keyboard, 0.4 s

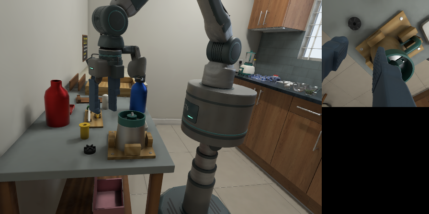R -134 203 575, 4 100 4, 66 -6 75, 45. Base. Camera 1171, 4 31 95, 99 -12 0

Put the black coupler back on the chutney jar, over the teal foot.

> a46 f66 s11 i2 q37 l1
